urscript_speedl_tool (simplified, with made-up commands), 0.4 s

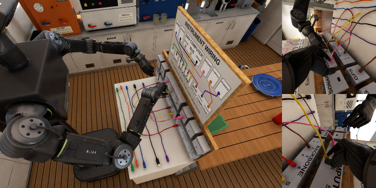R 145 681 490, 72 69 9, -13 0 99, 1, tips 10 31 104, 13 50 105, 5 38 53, -9 36 47, -19 35 42. L 66 648 627, 68 72 16, -23 0 97, 14, tips 13 -20 105, 13 -58 105, 5 -37 63, -8 -34 56, -18 -33 50. Base. Camera 1661, -1 82 58, 100 1 0

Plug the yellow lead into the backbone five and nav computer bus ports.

right: speedl(in_tool([0.000, 0.001, 0.005, -0.03, 0.04, -0.04]), a=5)
right: rq_move(255)
right: set_thumb([0.000, 0.000, 0.000])
right: set_index([0.000, 0.000, 0.000])
right: set_middle([0.000, 0.000, 0.000])
right: set_ring([0.000, 0.000, 0.000])
right: set_little([0.000, 0.000, 0.000])
left: speedl(in_tool([0.000, 0.000, 0.000, 0.00, 0.00, 0.00]), a=5)
left: rq_move(209)
left: set_thumb([0.000, 0.000, 0.000])
left: set_index([0.000, 0.000, 0.000])
left: set_middle([0.000, 0.000, 0.000])
left: set_ring([0.000, 0.000, 0.000])
left: set_little([0.000, 0.000, 0.000])
set_base([0.000, 0.000, 0.000])
